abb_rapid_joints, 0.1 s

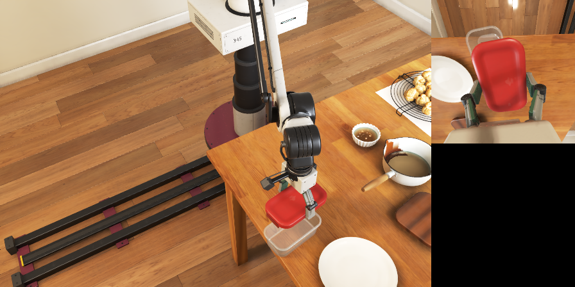R joints 22 67 123 1 91 60, 822 -325 113, -1 1 -100, -99 -13 1, 94. Torso joints 379. Camera 1359 -767 1107, -63 26 -73, 46 88 -8
MoveAbsJ [22.5,67.4,122.9,0.5,90.9,59.8], vmax, fine, tool0;
g_MoveTo 94.3;
Set_torso [379.1];

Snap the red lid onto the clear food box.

MoveAbsJ [23.2,73.3,117.6,0.0,90.1,58.5], vmax, fine, tool0;
g_MoveTo 83.9;
